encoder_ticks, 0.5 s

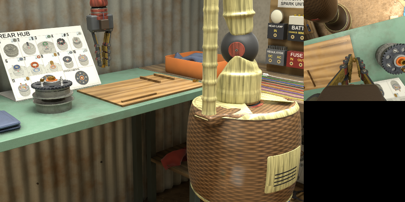R joints -35 4 25 94 -1 57 -141, 467 298 1007, -1 -2 -100, 7 100 -2, 13. Torso joints 152. Base. Camera -975 1071 1306, 79 -55 -27, -57 -82 -1
1653,2098,2330,3123,2037,2701,449,13,152,0,0,2048

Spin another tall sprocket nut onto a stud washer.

1533,2253,2284,2948,2041,2756,310,10,152,0,0,2048
